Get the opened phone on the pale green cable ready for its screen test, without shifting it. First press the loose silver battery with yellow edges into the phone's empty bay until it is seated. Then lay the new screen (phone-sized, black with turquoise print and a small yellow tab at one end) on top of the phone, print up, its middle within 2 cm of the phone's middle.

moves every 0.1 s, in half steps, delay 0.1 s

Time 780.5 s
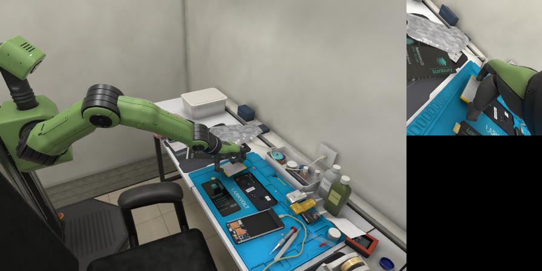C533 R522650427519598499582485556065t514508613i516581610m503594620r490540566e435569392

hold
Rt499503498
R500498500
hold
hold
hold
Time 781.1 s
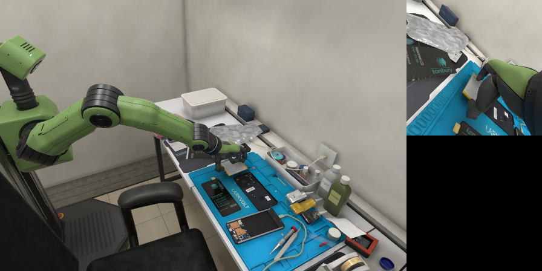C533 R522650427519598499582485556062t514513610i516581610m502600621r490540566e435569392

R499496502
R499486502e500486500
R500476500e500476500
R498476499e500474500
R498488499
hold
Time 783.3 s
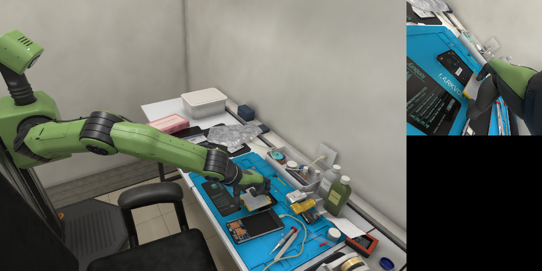C533 R535649384520597488584490554062t514513610i516581610m502600621r490540566e438581376

R508506436494508498500
R504512454494506499500
R502514470495504502500
R501510487
R500502496
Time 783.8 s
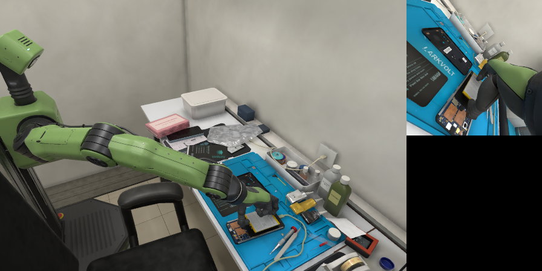C533 R536651368519596482586492550062t514513610i516581610m502600621r490540566e438586373

R500498500
hold
R501500503
R499504506502502501500
R498506510
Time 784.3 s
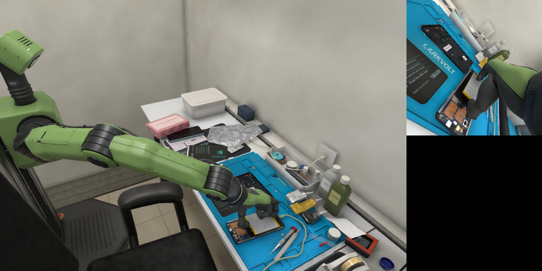C533 R536652368519596482587492549062t514513610i516581610m502600621r490540566e439587373

R499508508502502501500
R499506506
R499506502
R499506502
hold
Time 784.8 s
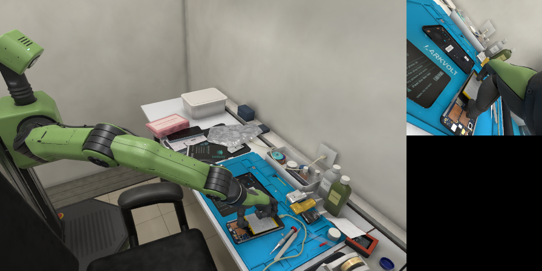C533 R536654369518597483587492548062t514513610i516581610m502600621r490540566e439587374

R500504500
hold
hold
R500498500501500498500
hold
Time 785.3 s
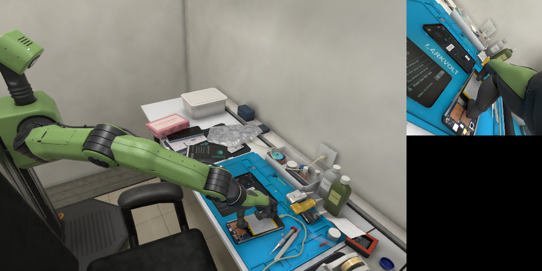C533 R536654369518597482588492548062t514513610i516581610m502600621r490540566e439587374

hold
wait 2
Rt500501500m500504500
Rt500501500
Rt500499500
R500500500t500499500m501504500
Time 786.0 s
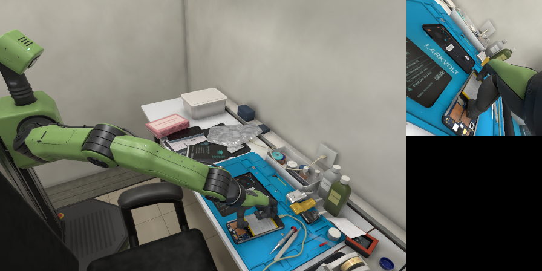C533 R536654369519597483588491548062t514514610i516581610m502602621r490540566e439587373

Rm502501500
Rm502500501
hold
Rm501498501
Rm501499501
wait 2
Rm501500501
R498498499
R496496498502498501500m501500501
R496492498m501500501
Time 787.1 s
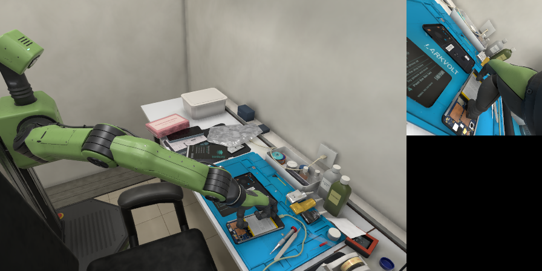C533 R536654369519597483588491548065t514513610i516580610m503605623r490540566e439587373

R498488499501498503500m501500501
R500484500m501501501
R501484503502500501500
R503484503m501501500
R504490502m501501500
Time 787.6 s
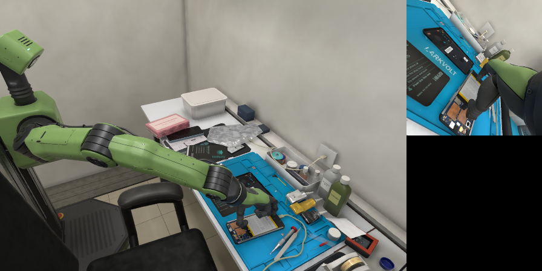C533 R536651369518597484587492549066t514513610i516580610m503608624r490540566e438586373

hold
hold
hold
R502500501498500499500t501505498i500496497m501473499
R506500501t502510496i500495497m502438469
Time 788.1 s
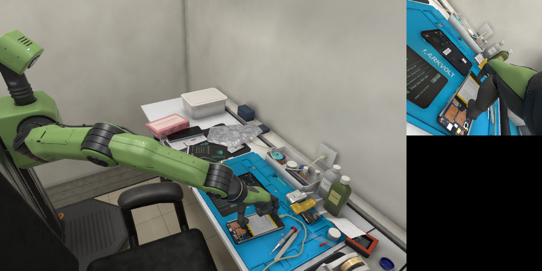C533 R536650369518597484587492548066t514513610i516580610m503608624r490540566e439586373

R512498503496502498500t502509497i500496498m503440450
R516498503495504496500i500496500
R521500502493506495500t501508498i501492498r500500499
R521500502493506495500t501500500i500497500r500499500
R521500502495506496500t499499500r500500501
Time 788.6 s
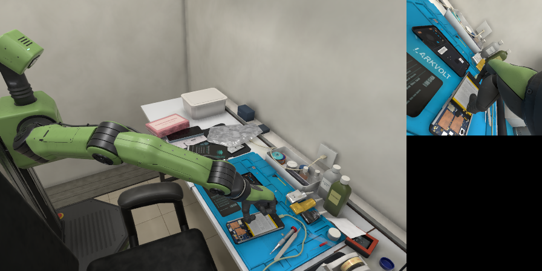C533 R540650369520596480589491546017t516525606i517570607m506544574r490540566e440587377

R518500503494504498500t500497501r500500501
R512512503494504498500t500498500
R506522501
R503524499499502497500
R500518500499502497500e502506501
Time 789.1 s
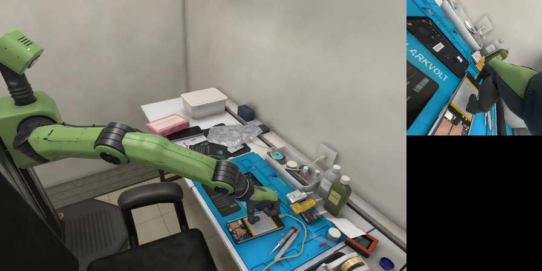C533 R543653370521594475590491543020t517522606i517571608m506544574r490540567e443590380

R500514500498502499500
R499508502
R499510502
R500508500
R500506500498500499500
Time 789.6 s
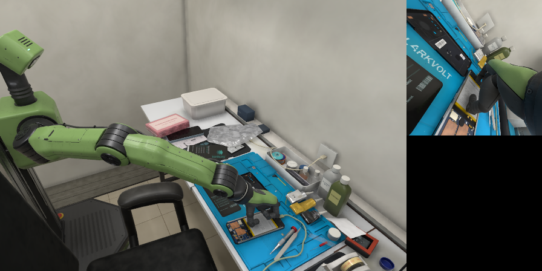C533 R543656370522594474590491542021t516522606i517571608m506544574r490540567e443591381

hold
R500506500500500500500
Rt501500501
hold
R498512499
R498518499500502500500
R497522501t501500502
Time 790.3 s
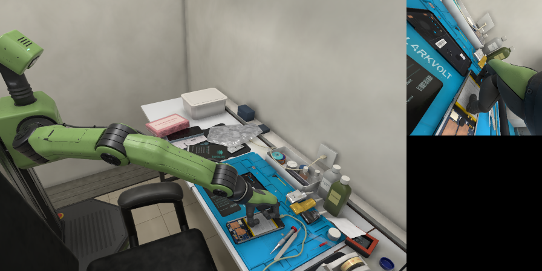C533 R543656370522594473590491542020t516523605i517571608m506544574r490540567e443592381

hold
Rt502499503
hold
Rt503498503
Rt504498503
Rt504498504
R498526499
R498532499t504498504e498506495
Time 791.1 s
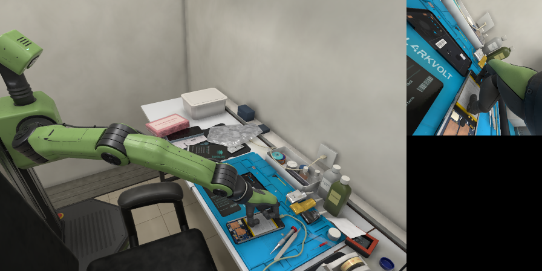C533 R543656370522594473591491541020t515522606i517571608m506544574r490540567e444592381

R496534498t505498504e497508492
hold
Rt506498504
hold
Rt507499504
hold
R496536498
R496538498t507499504
R496540498e496504490
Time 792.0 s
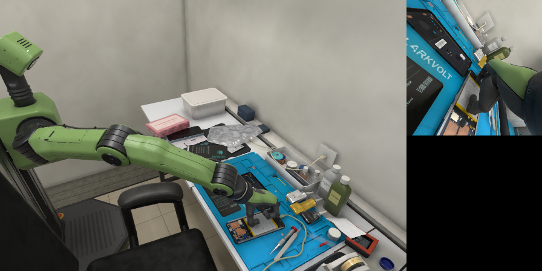C533 R544656370522594473591491541021t515522606i517571608m506544574r490540567e444594382

Rt508499504
hold
hold
Rt508499504
R496542498
R496544498t509500504
R496546498
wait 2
R496540498
R496526498e495480487
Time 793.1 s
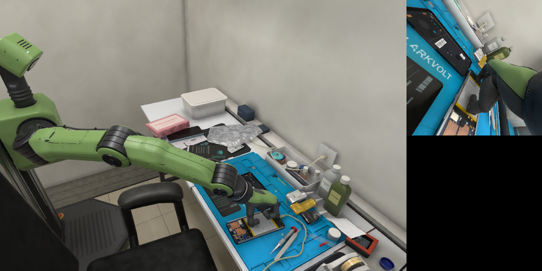C533 R544656370522594472591491541021t516522605i517571608m506544574r490540567e444595382

R496508498e495462487
R496488500t509501503e494450489
R495474502t507500502e495448491
R497468501t502500500e496454494
R497476501t494500498e499474497
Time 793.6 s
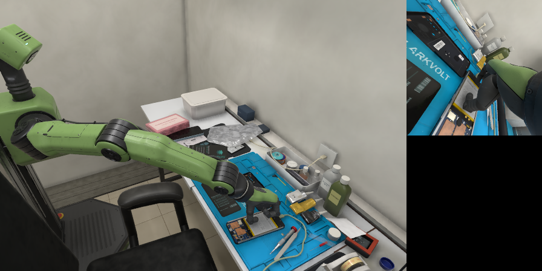C533 R543653370521594473591492541020t525522609i517571608m506544574r490540567e444587381

R500494500t492500497
hold
hold
hold
R492490508506498502500t499497500i499503500
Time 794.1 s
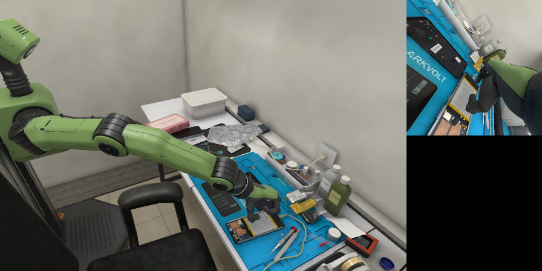C533 R543651370522594473591491541020t517522606i517571608m506544574r490540567e444584381

R484482513510496507500t498490505i498511506
R474474519515496511500t498488510i498513510
R467474525520496513500
R457482534523494517500i500504504
R447492538527494518500t499498502
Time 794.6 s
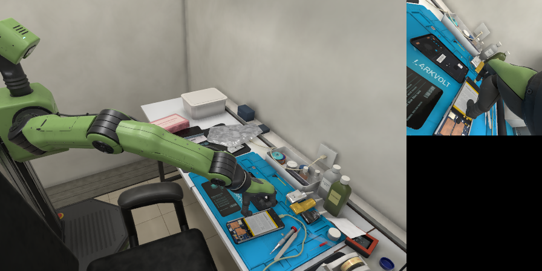C533 R538646374516597484590492543038t515511615i515584617m506544574r490540567e441579378

R442500545528494521500t500499501
R439504546528494521500
R439502546526494520500
R443498543525494517500
R448498536522496516500
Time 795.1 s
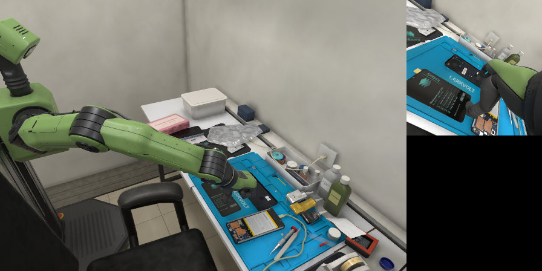C533 R523646386499600508589497546040t515509617i515585618m506544574r490540567e435573371

R454502531518496514500
R465508522512498512500
R476512516508498508500
R485508509504500506500
hold
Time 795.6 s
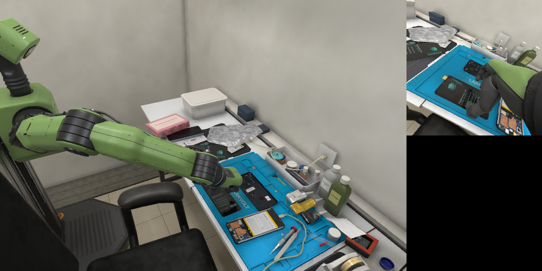C533 R512647394488597522587500549040t515509617i515585618m506544574r490540567e432572366

R500500500500500500500
hold
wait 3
R500502500
R500512500e500512500
R500520500e500522500
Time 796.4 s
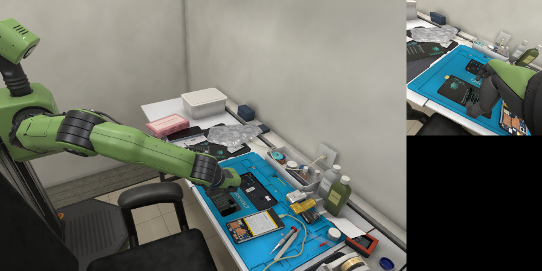C533 R512648394487597522587501549040t515509617i515585618m506544574r490540567e432572366

R500516500e500518500
hold
hold
hold
R500502500
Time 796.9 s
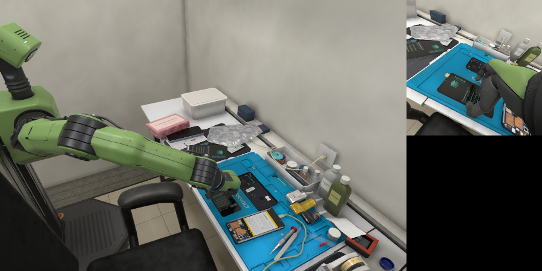C533 R512650394487597523587501549040t515509617i515585618m506544574r490540567e432575366

hold
R501504503500502500500
R501512507500504500500
R502516510497506501500
R501516507
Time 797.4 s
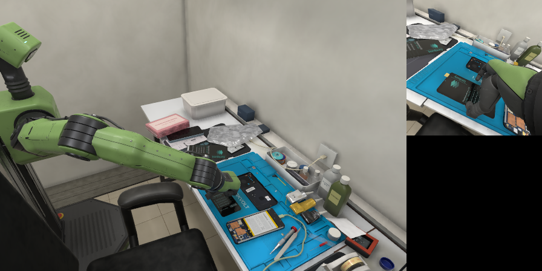C533 R512652395487597522588501547040t515509617i515585618m506544574r490540567e432575366

R500514504498502499500
R499512502
R500510500498502499500
R500508500
R499506502
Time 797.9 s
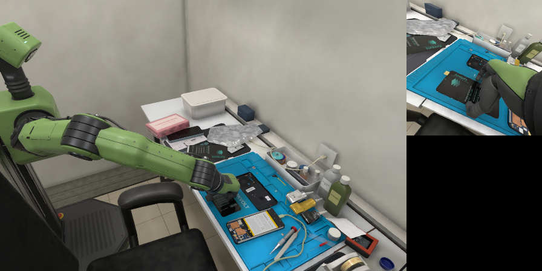C533 R512655396488597521589502545040t515509617i515585618m506544574r490540567e433576367

R499506502498500499500
hold
hold
R498512499t500502496i500496494
R498514499498500499500t500505492i500495492
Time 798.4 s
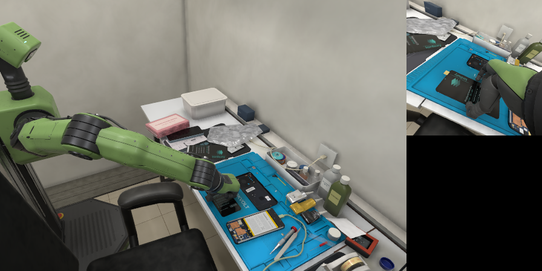C533 R512655396488597520589502545041t515508617i515585617m506544574r490540567e433576367

R498514499i501495493
Rt499503501i501497502r500500499
Rt499505503i501492503m500500499r500500498
R499504502t498509503i501489503m500500497r500500497
Ri501490500r500500497
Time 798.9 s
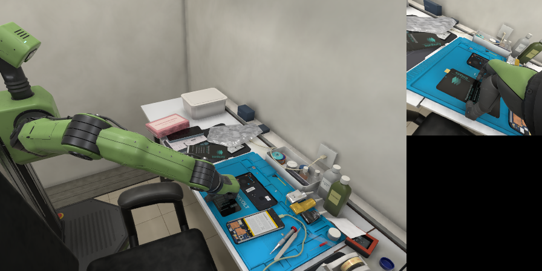C533 R512656396489598519590501544040t516509613i515584614m506544573r490540565e433576367

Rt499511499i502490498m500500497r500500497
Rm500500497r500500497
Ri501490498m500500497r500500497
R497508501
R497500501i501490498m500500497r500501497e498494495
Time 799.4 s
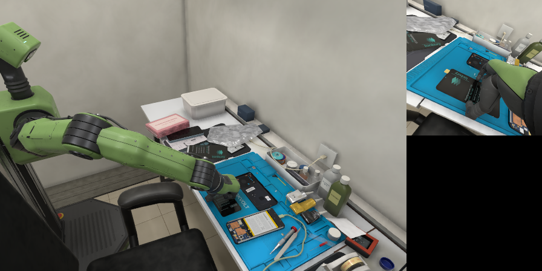C533 R512656396489597519590502544040t516509614i515583614m506544568r490540560e433576368

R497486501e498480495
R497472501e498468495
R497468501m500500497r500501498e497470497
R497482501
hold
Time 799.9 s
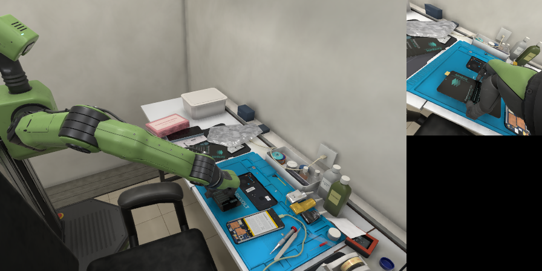C533 R512651396489597519589502545039t515509614i515583614m506544565r490542557e433571367

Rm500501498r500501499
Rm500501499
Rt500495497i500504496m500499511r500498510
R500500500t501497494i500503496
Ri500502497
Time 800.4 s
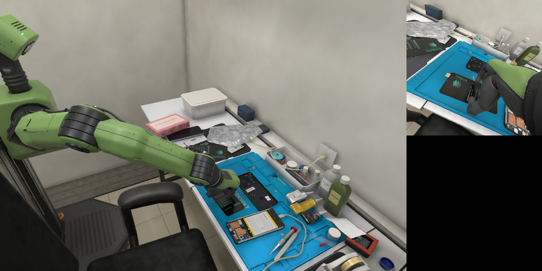C533 R512651396488597520589502545027t515517611i516575610m506543568r490541561e433571367

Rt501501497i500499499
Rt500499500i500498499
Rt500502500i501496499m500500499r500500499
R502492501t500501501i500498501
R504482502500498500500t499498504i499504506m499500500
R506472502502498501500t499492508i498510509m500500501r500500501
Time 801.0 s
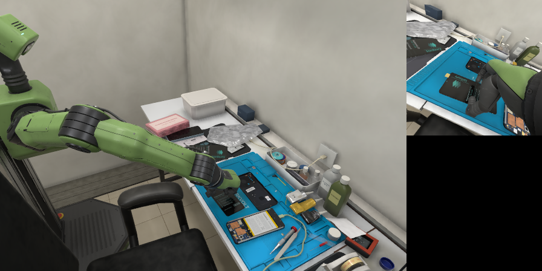C533 R512651396488597520589502545026t516518608i517573608m506543573r490540565e433571367

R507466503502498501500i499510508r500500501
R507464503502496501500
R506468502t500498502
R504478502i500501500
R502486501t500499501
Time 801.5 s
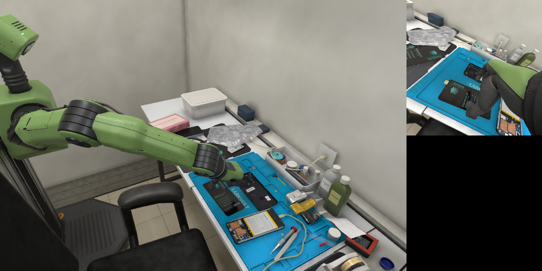C533 R514642396487597520588501547040t515509616i515585617m506543574r490540566e433568369

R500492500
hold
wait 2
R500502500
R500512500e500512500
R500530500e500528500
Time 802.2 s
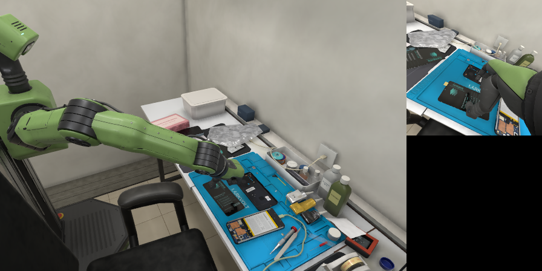C533 R514641396487597521588501547041t515508617i515585617m506543574r490540566e433568369

R500546500e500542500
R500554500e502548501
R500552500e500548500
R500546500e500546500
R502532501e499542502
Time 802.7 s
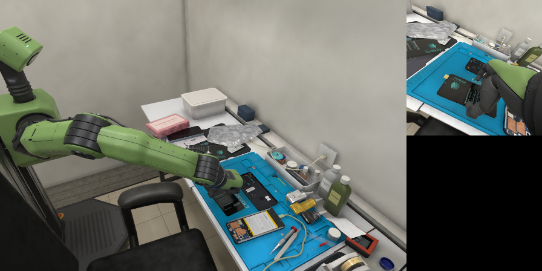C533 R514653396487597520588502547041t515508617i515585617m506543574r490540566e433578369

R502514501e499524502
Rt499501500
hold
R497510501i499501501
hold
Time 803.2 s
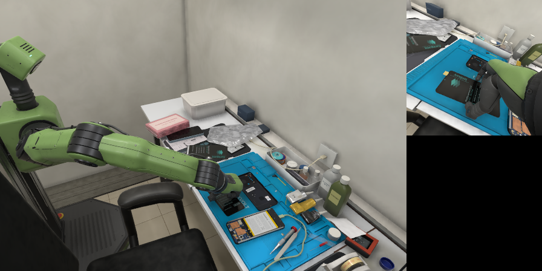C533 R514656396487597520588501547041t516508616i515584617m506543574r490540566e433583369

hold
R498512499t499502500
R498514499
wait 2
R499518502t499505494i500496493
R499520502t500506493
Rt500506493i501495493
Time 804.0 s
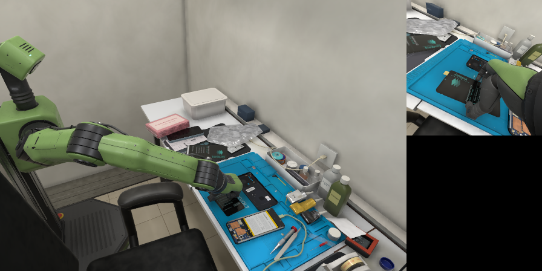C533 R514656396487597520588501547039t516509614i515584614m506543574r490540566e433583369

R502512501t499503501i501496502
Rt499505503i501492503m500500498r500500498
Rt498509502i501488502m500500497r500500497
Rm500500497
Rt498511498i501490498m500500497r500500497
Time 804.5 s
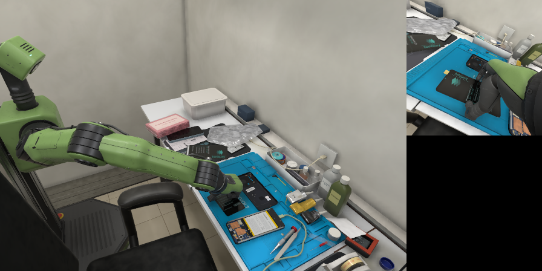C533 R514656396488597520588501547040t517509613i515583614m506543572r490540564e433583370

Rm500500497r500500497
Rm500500497
Rt498510499m500500497r500500497
R499504502
R499486502m500500497r500501497e499482497
